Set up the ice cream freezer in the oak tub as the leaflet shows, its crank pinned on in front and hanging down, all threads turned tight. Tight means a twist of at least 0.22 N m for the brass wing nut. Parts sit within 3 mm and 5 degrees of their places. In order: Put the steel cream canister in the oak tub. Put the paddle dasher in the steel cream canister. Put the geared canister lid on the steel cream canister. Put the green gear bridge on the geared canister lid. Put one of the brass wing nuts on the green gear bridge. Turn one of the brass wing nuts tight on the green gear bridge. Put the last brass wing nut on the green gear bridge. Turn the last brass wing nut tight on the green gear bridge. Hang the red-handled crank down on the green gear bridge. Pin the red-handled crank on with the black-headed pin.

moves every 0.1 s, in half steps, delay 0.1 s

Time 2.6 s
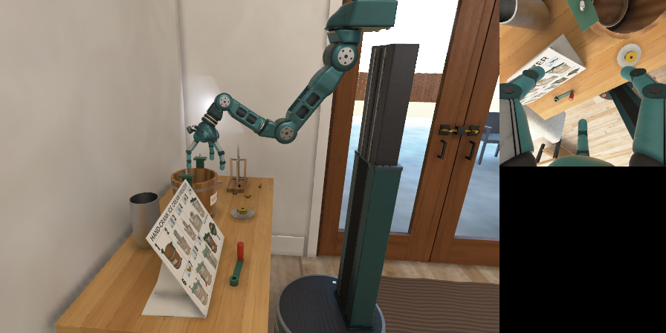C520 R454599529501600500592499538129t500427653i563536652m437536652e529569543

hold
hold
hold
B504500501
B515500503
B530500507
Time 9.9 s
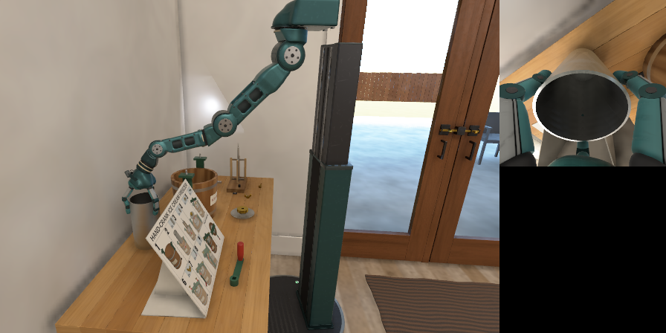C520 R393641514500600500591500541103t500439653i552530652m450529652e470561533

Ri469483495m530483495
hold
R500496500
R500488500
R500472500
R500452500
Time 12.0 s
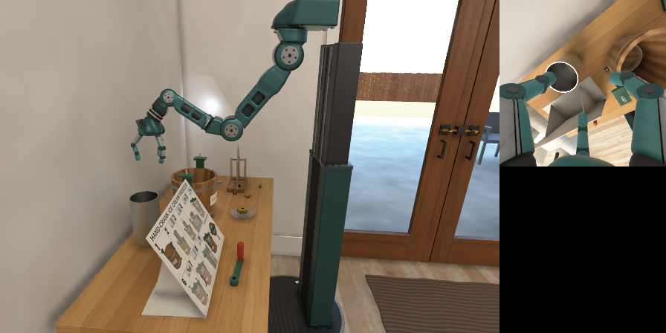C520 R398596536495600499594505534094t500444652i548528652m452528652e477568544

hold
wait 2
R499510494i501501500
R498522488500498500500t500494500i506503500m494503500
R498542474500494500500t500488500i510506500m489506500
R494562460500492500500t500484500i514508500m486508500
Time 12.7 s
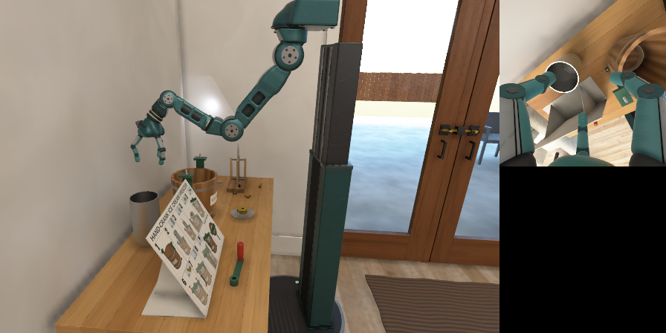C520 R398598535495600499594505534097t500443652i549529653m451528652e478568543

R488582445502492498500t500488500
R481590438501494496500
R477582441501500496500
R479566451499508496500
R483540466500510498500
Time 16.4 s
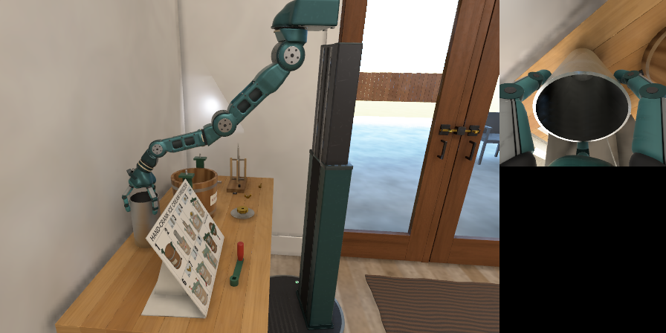C520 R393641517500600500594500534106t500437652i553531653m447530652e470561534

Rt500508501i485491500m516491500
Rt500521500i470483496m531482496
Rt500527498i464479492m536479492
hold
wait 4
R498500498
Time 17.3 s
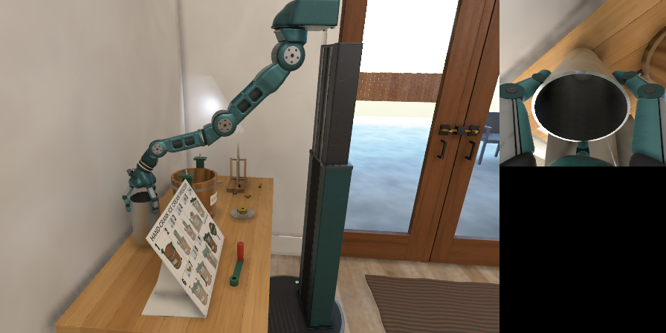C520 R393641517501600500594500534102t500438653i551529653m450529653e470561534

hold
hold
R498500498
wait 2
R498492500
R500482500
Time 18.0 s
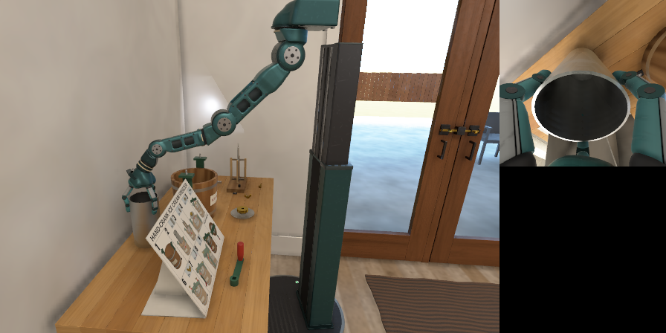C520 R392641517501600500594499534102t500438653i551529653m450529653e470560534

R500460502
R505438505
R513414518501498504500
R523402531501496504500
R525390547501494504500
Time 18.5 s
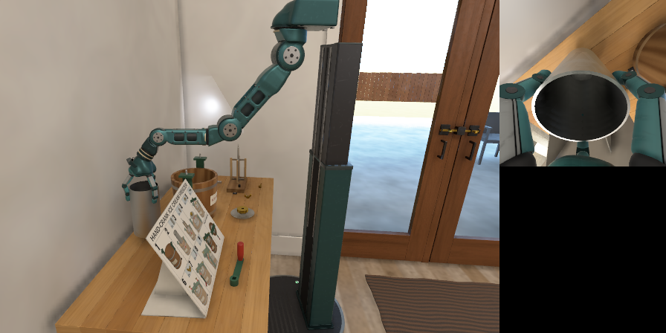C520 R394627519499600500594501535102t500438653i551529653m450529653e475565536

R523382559499494504500
R516378568499498506500
R511382575
R510388583501504504500
R511394593501506504500
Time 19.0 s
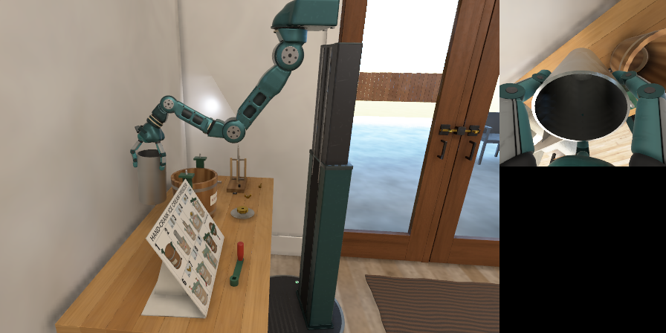C520 R398601533494600499593505537102t500438653i551529653m450529653e479569543

R521408604502510502500
R532424611504512499500
R552450612504514497500
R572474607503516495500
R594498592501516494500
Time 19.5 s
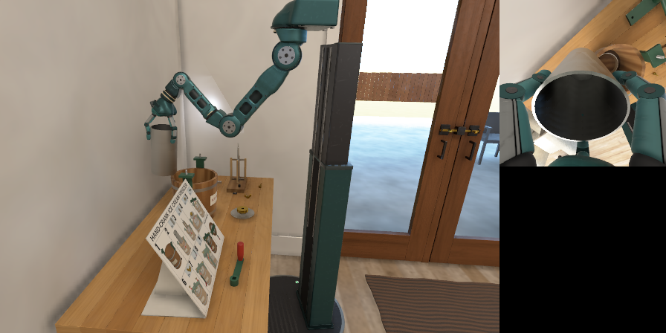C520 R407580562493600502596506528102t500438653i551529653m450529653e477566554

R603512570499514492500
R597522545497512490500
R579524527495510493500
R548532511497506494500
R523546505
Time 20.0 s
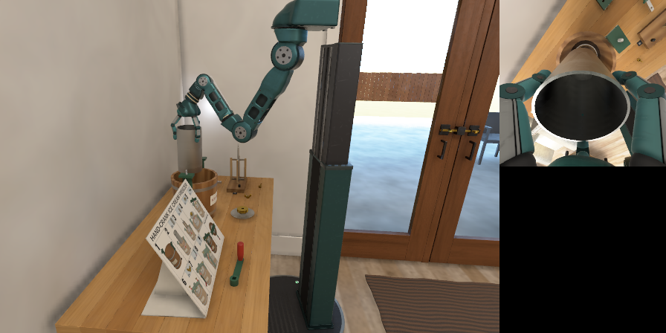C520 R430585576499600500599501517102t500438653i551529653m450529653e490574561

R506566499500500498500
R502582500
R502592500
R502594500500500500500
R500594500
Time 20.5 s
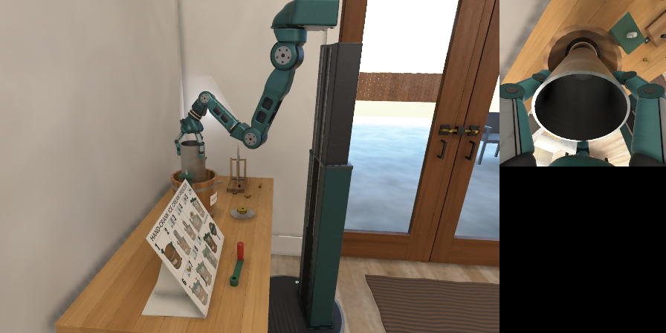C520 R431602576500600500599500516102t500438653i551529653m450529653e500579557

R500594500
R500590498
R500582498
R500560500
R500538500
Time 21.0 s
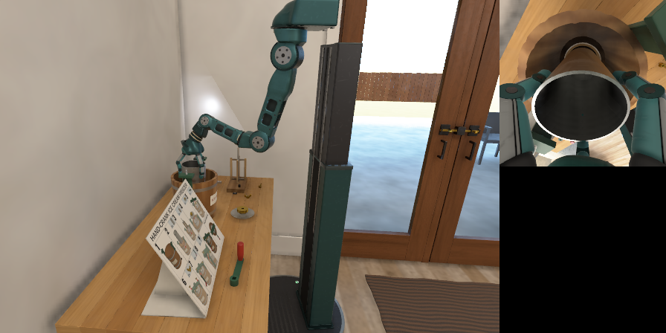C520 R431628576501600499599499516102t500438653i551529653m450529653e508582554

R500516500
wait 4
Ri465481492m536481492
Ri465481492m536481492
Ri464481492m536481492
Ri464481492m536481492
Ri464481492m536481492
Ri464481492m536481492
Ri464481492m536481492
R502496500i464481492m536481492
Ri464481492m536481492
Ri464481492m536481492
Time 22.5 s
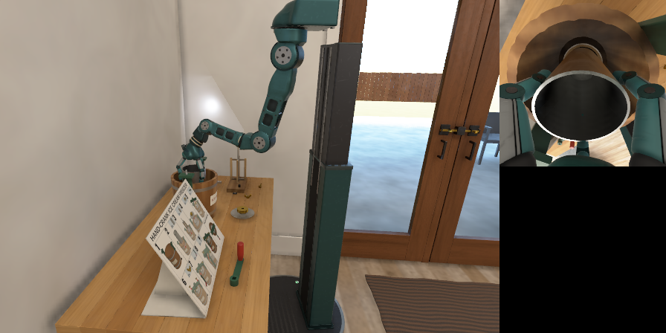C520 R431632576500600500599500516102t500438653i551529653m450529653e509582553

Ri464481492m536481492
Ri464481492m536481492
Ri464481492m536481492
R502498502i464481492m536481492
R504502501i464481492m536481492
R504506501i464481492m536481492
R502508500502500500500i464481493m536481492
R500508500i464481492m536481492
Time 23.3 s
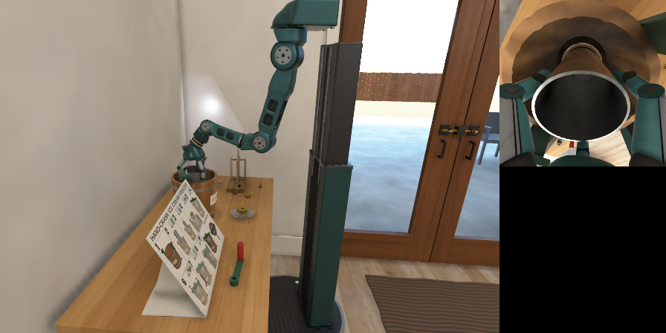C520 R432633576500600500599500516102t500438653i551529653m450529653e510582553

R502510500i464481492m536481492
R502510500i464481492m536481492
R500508500i464481492m536481492
R500508500i464481493m536481492
R500506500i464481493m536481492
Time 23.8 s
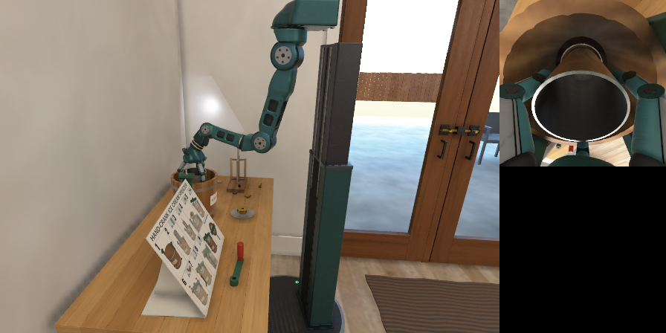C520 R432636576501600500599499516102t500438653i551529653m450529653e510582553

Ri464481492m536481492
Ri464481492m536481492
Ri464481492m536482492
Ri464481492m536482492
R500502500t500516500i476487497m524488497
Rt500504500i494497500m506497500
Rt500499500i501500500m499500500
Rt500499500i501501500m499501500
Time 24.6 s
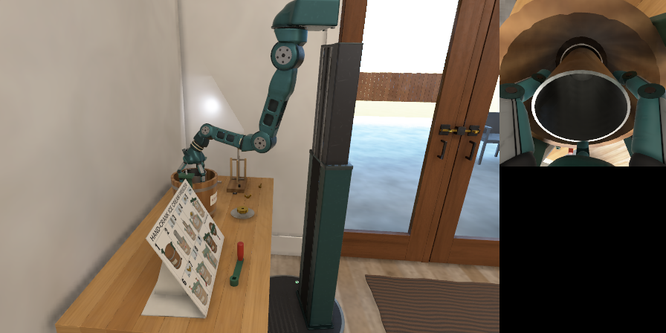C520 R432637576500600500599500516105t500437653i552530653m449530653e510582553

Rt500499500i501501500m499501500
Rt500498500i501501500m499501500
Rt500496500i503502500m497502500
Rt500497500
Rt500499500
Rt500501500
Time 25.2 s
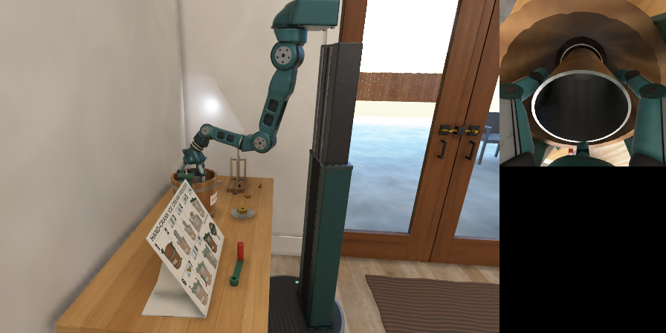C520 R432638576500600500599500516114t500432653i556532653m445532653e510582553

R500496500t500499500i503502500m496502500
R500486500t500496500i505503500m495503500
R500470500t500497500
R500450500
R500432500t500507500i497498500m503498500
R500424502t500513500i492495500m508495500
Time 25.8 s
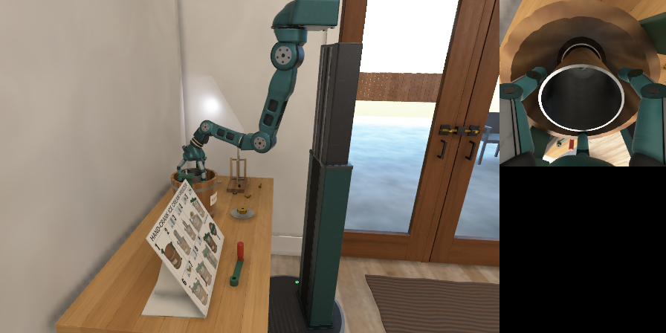C520 R432632576500600500599500516123t500430653i560535653m440535653e510582553

R501420510500506500500t500512500i491495500m509495500
R504412530500514500500i491495500m509495500
R504410556502524498500i491495500m510495500
R503424589502530498500t500503500i490494500m510494500
R500446613500532498500t500505500i490494500m510494500
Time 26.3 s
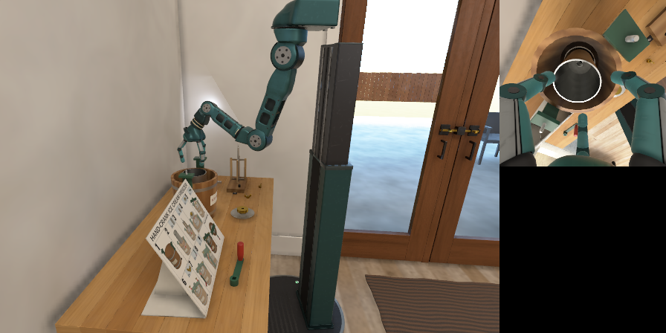C520 R433610582500600501600500507095t500443653i549528653m452528653e504580557

R498466626498530500500t500507500i490494500m510494500
R494480624500528500500t500508500i490494500m511494500
R493488608500524500500t500511500i489494500m511494500
R494494586500518500500t500512499i489494499m511494499
R496498557500512502500t500513499i489493499m511493499
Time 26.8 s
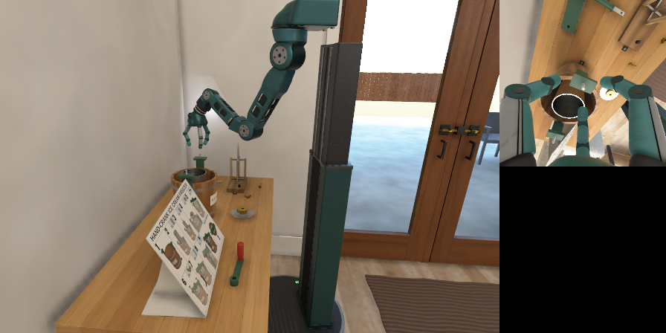C520 R432602612500600500598500481064t500454653i533519653m468519653e495573572

R499498535502508502500t500513500i489494500m510494500
Rt500512500i496498500m504498500
R501500504t500511500i496498500m504498500
R500502500500500500500t500504498i493496497m507496497
Rt500499500i499500500m501500500
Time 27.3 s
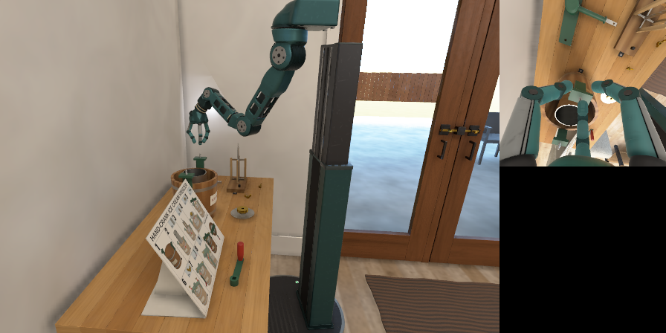C520 R431601620500600500597500475033t500474652i521512653m479512652e494571576

Rt500502499i498499499m502499499
Rt500511497i490494495m510494495 B498500498
Rt500518493i480489489m520489489 B489500487
Rt500498502i503502502m496502502 B474501468
Rt500492504 B458502450
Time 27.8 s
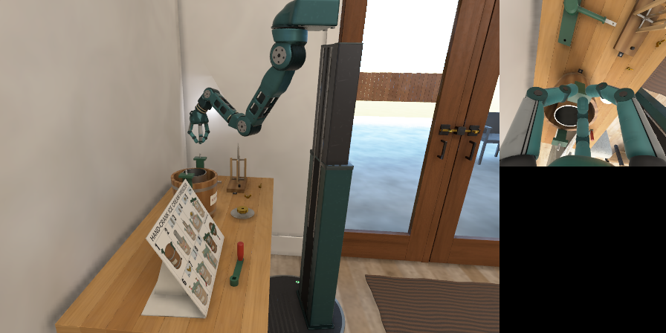C520 R433602622500600500597500474005t500486648i509505647m492505647e495571577

R515494505 B449503440
B448503440
B454502446
B466501461
B483501480
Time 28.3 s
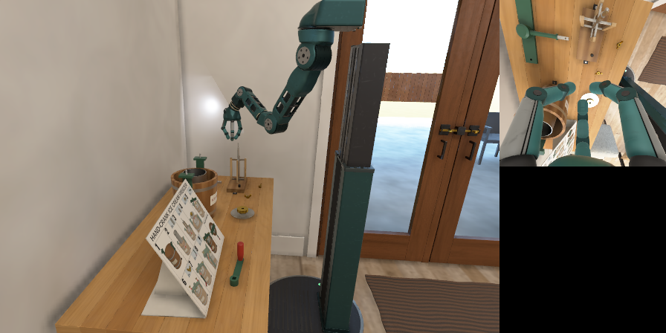C520 R472601642499600500590501457026t500478652i518511652m482511652e526571587

R483504496
R484504498
hold
R503500501
hold
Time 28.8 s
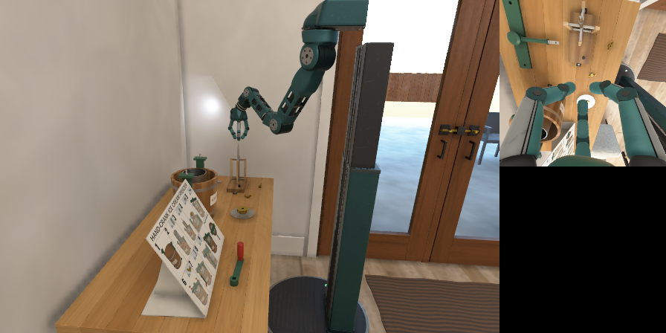C520 R480601645500600500588500453027t500478652i519511652m481511652e531571587

hold
hold
hold
hold
hold
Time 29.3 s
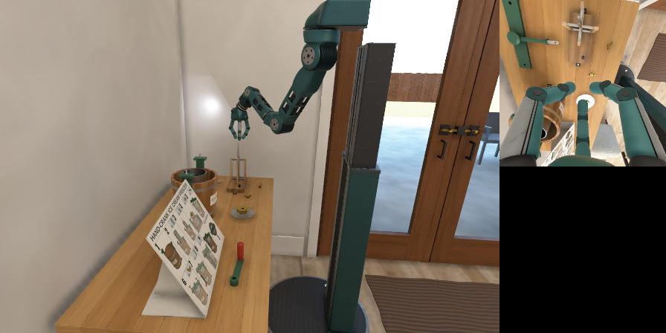C520 R481601645500600500588500453027t500478652i519511652m481511652e531571587

R503500507 B500500500
R501504519500502500500
R497508540500506500500
R495514558500510500500
R495520578500512500500
